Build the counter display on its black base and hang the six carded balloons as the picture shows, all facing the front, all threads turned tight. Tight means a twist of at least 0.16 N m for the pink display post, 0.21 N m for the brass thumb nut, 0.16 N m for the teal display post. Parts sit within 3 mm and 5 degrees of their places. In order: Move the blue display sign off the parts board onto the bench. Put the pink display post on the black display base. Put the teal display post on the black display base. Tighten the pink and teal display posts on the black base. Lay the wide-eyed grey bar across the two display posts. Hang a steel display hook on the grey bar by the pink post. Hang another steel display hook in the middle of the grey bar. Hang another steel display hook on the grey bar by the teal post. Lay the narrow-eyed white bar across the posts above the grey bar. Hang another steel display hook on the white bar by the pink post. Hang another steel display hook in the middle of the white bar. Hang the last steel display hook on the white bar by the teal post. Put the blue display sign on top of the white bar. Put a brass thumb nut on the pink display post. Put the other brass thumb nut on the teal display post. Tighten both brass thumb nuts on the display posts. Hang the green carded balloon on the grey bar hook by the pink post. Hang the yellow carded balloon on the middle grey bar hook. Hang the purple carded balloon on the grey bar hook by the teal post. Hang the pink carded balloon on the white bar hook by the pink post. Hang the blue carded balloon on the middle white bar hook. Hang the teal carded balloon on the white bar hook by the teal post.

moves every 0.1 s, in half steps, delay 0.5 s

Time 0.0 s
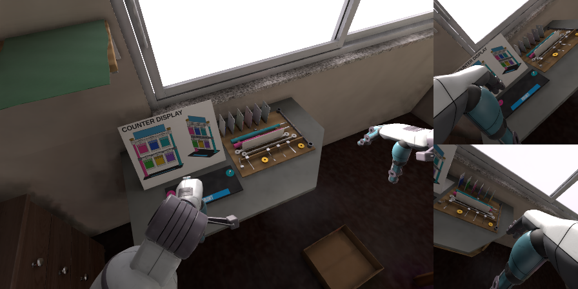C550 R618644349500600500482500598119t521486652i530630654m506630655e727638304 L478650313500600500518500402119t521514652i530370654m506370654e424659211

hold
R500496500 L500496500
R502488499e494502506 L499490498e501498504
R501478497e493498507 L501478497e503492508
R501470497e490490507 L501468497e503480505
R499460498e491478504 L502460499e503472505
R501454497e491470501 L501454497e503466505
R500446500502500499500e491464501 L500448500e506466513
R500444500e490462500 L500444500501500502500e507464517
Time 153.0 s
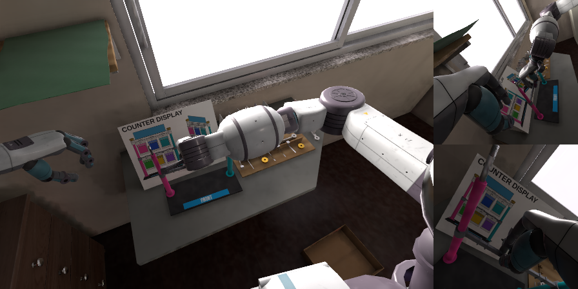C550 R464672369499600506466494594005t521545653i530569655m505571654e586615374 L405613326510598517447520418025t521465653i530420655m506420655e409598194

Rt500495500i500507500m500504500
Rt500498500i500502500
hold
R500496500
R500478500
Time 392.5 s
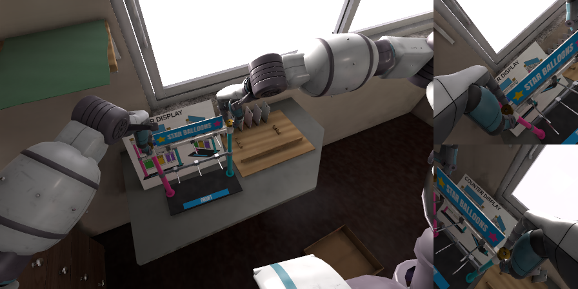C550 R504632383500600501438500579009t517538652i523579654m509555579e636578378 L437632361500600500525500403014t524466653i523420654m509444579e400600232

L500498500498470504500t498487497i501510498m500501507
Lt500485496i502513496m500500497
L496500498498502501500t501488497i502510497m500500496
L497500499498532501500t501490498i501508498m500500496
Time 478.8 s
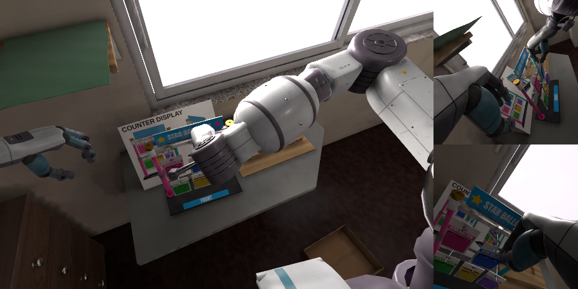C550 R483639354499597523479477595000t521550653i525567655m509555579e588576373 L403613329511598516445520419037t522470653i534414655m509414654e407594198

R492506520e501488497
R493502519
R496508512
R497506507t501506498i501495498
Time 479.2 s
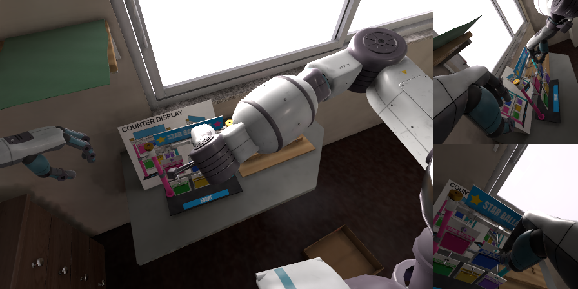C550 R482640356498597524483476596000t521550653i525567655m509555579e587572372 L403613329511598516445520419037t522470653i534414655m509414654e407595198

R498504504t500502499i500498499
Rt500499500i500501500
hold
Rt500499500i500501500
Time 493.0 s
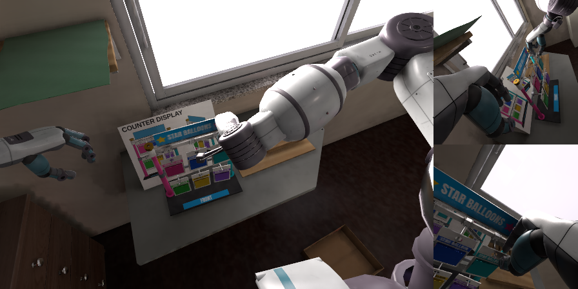C550 R500637367501596529485472595003t521542653i524575655m509554589e606567375 L403613329511598516445520419037t522470653i534414655m509414654e407594198

R491500494499466481500
R492502496500464483500
R492502496502464484500
R497502495503464483500e523488499
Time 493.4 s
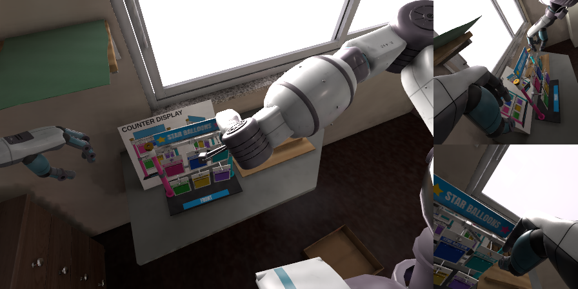C550 R501632362503596529477472593005t521540653i524576655m509554593e607560373 L403613329511598516444520419037t522470653i534414655m509414654e407594198

R497500495503464483500
R497502495505464482500
R497502495506464484500e518482495
R498502494507466486500
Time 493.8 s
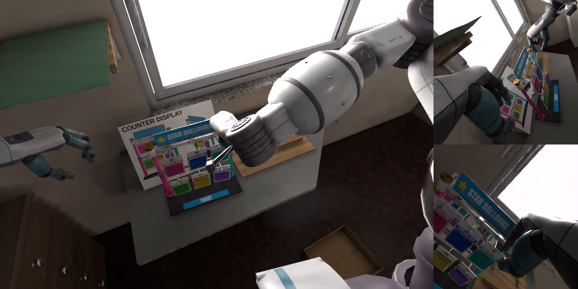C550 R500632361508595530455476586007t521539653i524577655m509554593e609559373 L403613329511598516445520419037t522470653i534414655m509414654e407594198

R500502493508466487500
R502504492510464486500
R501504494510464486500
R502504496511464488500e521488495
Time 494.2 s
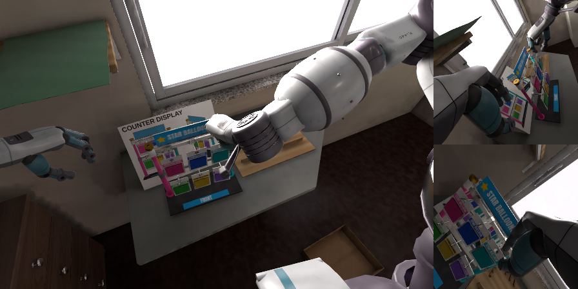C550 R499633360512592537430482569007t521539653i524577655m509554593e613555372 L403613329511598516445520419037t522470653i534414655m509414654e407594198

R501506494511464488500
R502506492514464488500
R503508493515466490500
R503508493514466493500
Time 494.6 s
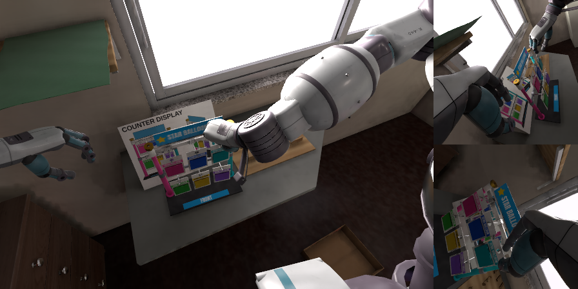C550 R499633359511588546413486548007t521539653i524577655m509554593e616553371 L403613329511598516445520419037t522470653i534414655m509414654e407594198

R503510493514464493500e525496498
R503514493516464492500e522492497
R503514493517464493500
R502516492517466496500
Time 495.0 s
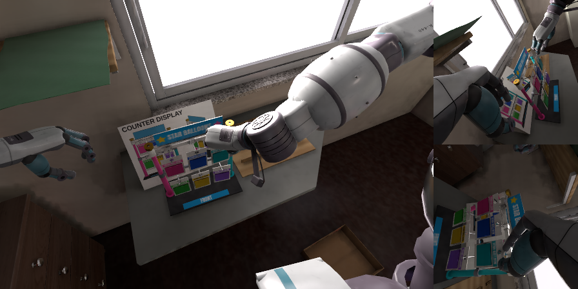C550 R499634358506582556403491523007t521539653i524577655m509554593e620551371 L403613329511598516445520419037t522470653i534414655m509414654e407594198

R500516493515466497500
R498516501513470498500
R495514511511478498500
R495510513506488498500
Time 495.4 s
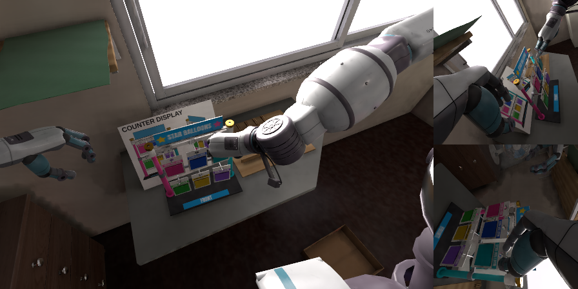C550 R499636357497576565400495501007t521539653i524577655m509554593e623550370 L403613329511598516444520419037t522470653i534414655m509414654e407595198

R495504511e502498499
R496500505e499496498
Re500498500
hold
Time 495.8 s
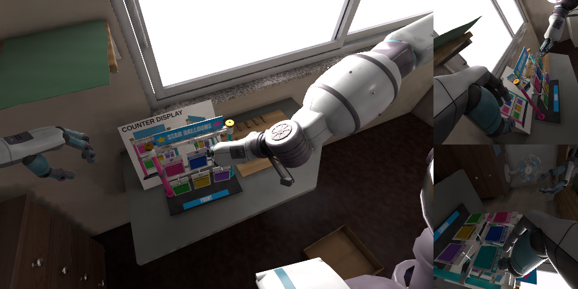C550 R498639357481568571403500475007t521539653i524577655m509554593e629553372 L403613329511598516445520419037t522470653i534414655m509414654e407595198

hold
R501502504500492500500
R503502508500486500500
R503504512501482502500
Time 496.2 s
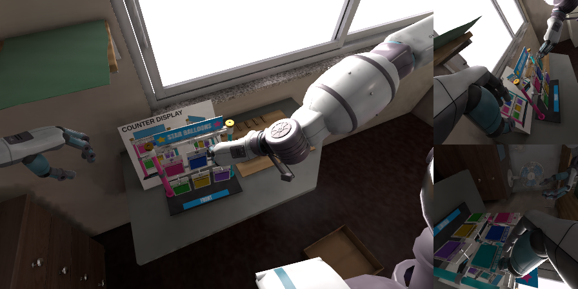C550 R497639358479567572404501471007t521539653i524577655m509554593e629553371 L403613329511598516445520419037t522470653i534414655m509414654e407594198

R502504513499484503500
R499504513498490501500
R495502513
R493500512
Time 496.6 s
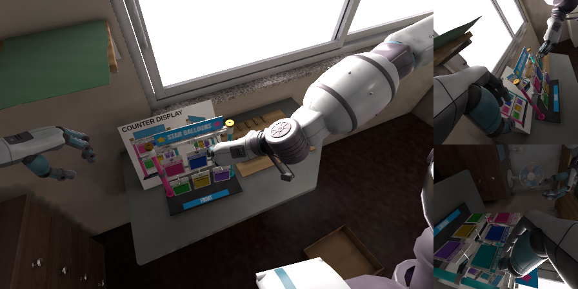C550 R497640359477567571405501468007t521539653i524577655m509554593e631554372 L403613329511598516445520419037t522470653i534414655m509414654e407594198

R495502511e496496498
R497500507
hold
hold
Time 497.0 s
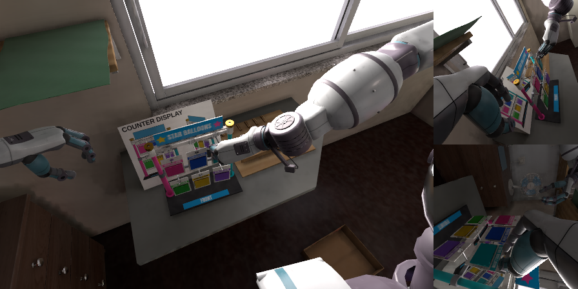C550 R497640361470567568408500460007t521539653i524577655m509554593e635555372 L403613330511598516445520419037t522470653i534414655m509414654e407594198

hold
hold
R498500501500506500500
R497500502500510500500
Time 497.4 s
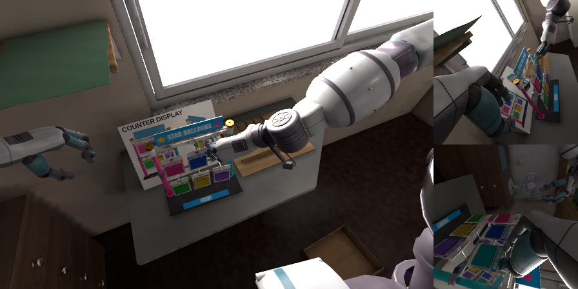C550 R496640363470567568408500460007t521539653i524577655m509554593e635555372 L403613329511598516445520419037t522470653i534414655m509414654e407594198

R496500501500514500500
R494500499500514500500
hold
hold
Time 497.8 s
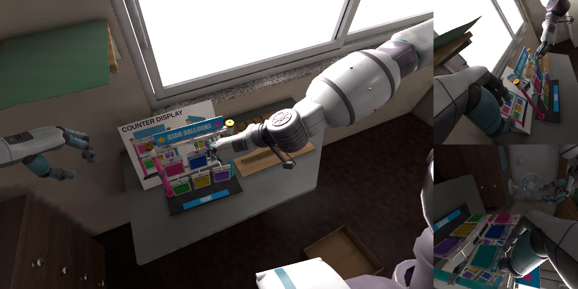C550 R496640363470567568408500460007t521539653i524577655m509554593e634555372 L403613329511598516445520419037t522470653i534414655m509414654e407594198

hold
R499500503
R498502504
R498502504
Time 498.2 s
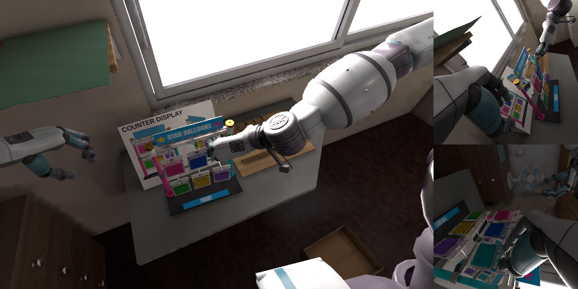C550 R496640363477567571405500469007t521539653i524577655m509554593e631555372 L403613329511598516445520419037t522470653i534414655m509414654e407594198

R499502503
R499500503
hold
hold
